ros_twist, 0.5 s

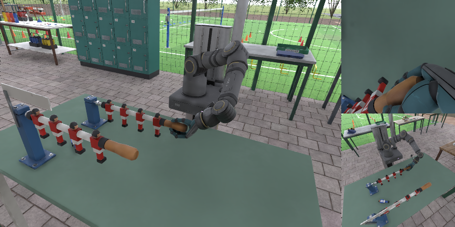R 460 77 123, 2 -100 -3, 17 3 -99, 20, tips 13 21 104, 18 54 105, 4 53 105. Base. Camera 1080 378 560, -78 -40 -48, -47 88 3

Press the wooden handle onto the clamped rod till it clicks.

twist: {linear: {x: 0.002, y: -0.024, z: 0.000}, angular: {x: 0.00, y: 0.00, z: 0.00}}
gripper: {position: 0.006}
thumb: {thumb_x: 0.000, thumb_y: 0.000, thumb_z: 0.000}
index: {index_x: 0.000, index_y: 0.000, index_z: 0.000}
middle: {middle_x: 0.000, middle_y: 0.000, middle_z: 0.000}
cmd_vel: {linear: {x: 0.000, y: 0.000}, angular: {z: 0.000}}
